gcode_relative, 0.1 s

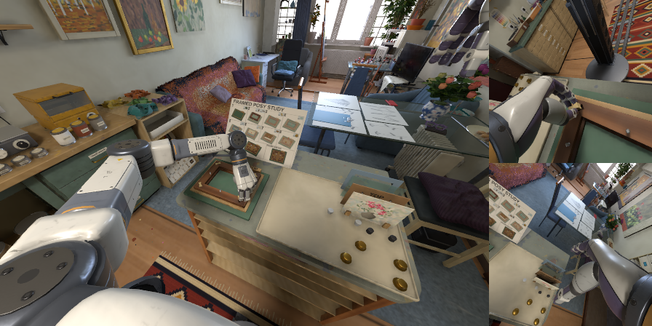R 591 -161 543, 0 0 -100, 100 0 0, 96, tips 15 -12 123, 21 106 124, 4 106 125, -13 107 122, -28 104 102. L 490 216 69, 0 0 -100, 70 72 0, 6, tips 15 -36 124, 24 -56 125, 6 -57 125, -10 -43 56, -22 -42 51. Base. Head 25 41. Camera 127 35 600, 68 32 -66, 42 -91 0

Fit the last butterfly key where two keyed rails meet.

T2 G91 G1 X0.0 Y0.0 Z0.0 A0.0 B0.0 C0.0 S0.0
